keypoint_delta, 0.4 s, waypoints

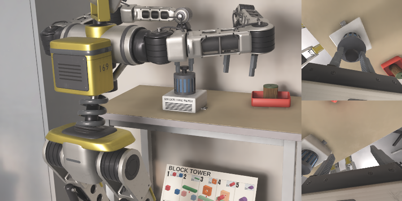R 305 354 1623, -13 98 -12, 68 -1 -73, 104. L 118 365 1761, 0 100 0, 92 0 38, 46. Base. Camera 1373, -1 27 96, 100 4 0

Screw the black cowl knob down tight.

R500500500 L500500500457501538544501461 B500500500
